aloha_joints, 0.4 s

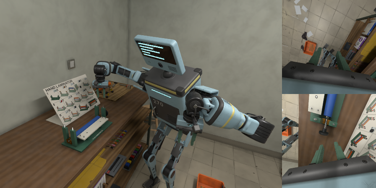R joints 149 79 -107 121 -77 100 -9, 385 -395 187, 0 1 -100, 77 -64 0, 34. L joints 127 71 -76 123 107 -108 -94, 380 338 221, 0 0 -100, 51 -86 0, 48. Torso joints 418. Base. Camera 969 600 719, -65 -64 -41, -71 70 5
[2.209, 1.246, -1.327, 2.149, 1.869, -1.888, -1.649, 0.44, 2.598, 1.386, -1.871, 2.105, -1.338, 1.747, -0.158, 0.31, 0.418, 0.000, 0.000, 0.000]

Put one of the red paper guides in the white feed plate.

[2.209, 1.246, -1.327, 2.149, 1.868, -1.889, -1.649, 0.44, 2.575, 1.709, -1.750, 2.091, -1.440, 1.931, -0.720, 0.31, 0.418, 0.000, 0.000, 0.000]
